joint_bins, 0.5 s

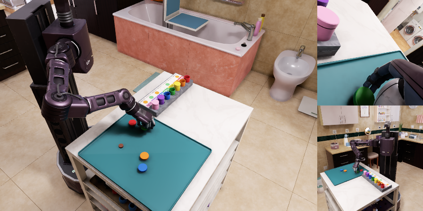R joints 93 75 -116 126 -141 54 -107, 442 -271 29, 0 0 -100, 100 -4 0, 32, tips 12 13 105, 20 57 106, 6 57 106, -9 34 55, -18 33 50. Torso joints 616. Base. Camera 559 -996 823, -6 74 -67, 100 9 1

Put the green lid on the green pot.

152 95 151 132 169 165 131 49 128 132 127 128 124 127 128 125 127 128 128 126 129 128 125 128 128 128 128
